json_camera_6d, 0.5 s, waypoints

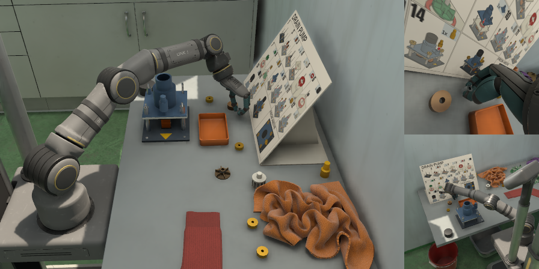R 114 -78 1325, 1 77 64, 79 39 -48, 7, tips 13 30 104, 17 52 105, 3 48 105. Base. Camera 809, -1 -77 -63
{"arm": {"position": [0.114, -0.078, 1.325], "rotation": [0.615, -0.507, 0.604, 0.788, 0.386, -0.479], "gripper": 0.007, "thumb": [0.013, 0.030, 0.104], "index": [0.017, 0.052, 0.105], "middle": [0.003, 0.048, 0.105]}, "base": [0.000, 0.000, 0.000]}

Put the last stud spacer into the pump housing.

{"arm": {"position": [0.050, -0.133, 1.295], "rotation": [0.395, -0.587, 0.707, 0.919, 0.244, -0.311], "gripper": 0.000, "thumb": [0.014, 0.038, 0.101], "index": [0.017, 0.044, 0.102], "middle": [0.003, 0.045, 0.104]}, "base": [0.000, 0.000, 0.000]}
